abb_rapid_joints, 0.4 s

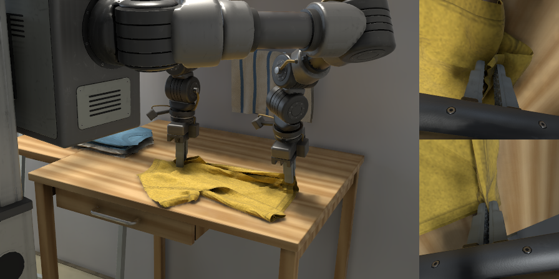R joints 94 39 -120 107 -52 -20 -127, 545 -273 50, 31 6 -95, 93 17 31, 3. L joints 90 2 -119 84 -61 3 105, 512 49 19, 0 0 -100, 93 36 0, 15. Torso joints 705. Base. Camera -528 -834 524, 76 57 -31, 61 -79 3
T_ROB_R: MoveAbsJ [93.6,39.4,-120.3,107.4,-51.6,-20.2,-126.9], vmax, fine, tool0;
T_ROB_R: g_MoveTo 3.1;
T_ROB_L: MoveAbsJ [90.2,1.8,-119.5,84.3,-60.7,3.3,104.6], vmax, fine, tool0;
T_ROB_L: g_MoveTo 14.6;
Set_torso [705.0];
Set_base [0.0,0.0,0.0];

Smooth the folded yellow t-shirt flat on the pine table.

T_ROB_R: g_MoveTo 0.0;
T_ROB_L: MoveAbsJ [89.9,1.7,-119.2,85.8,-60.9,2.2,105.9], vmax, fine, tool0;
T_ROB_L: g_MoveTo 30.2;
Set_base [0.1,0.0,0.0];
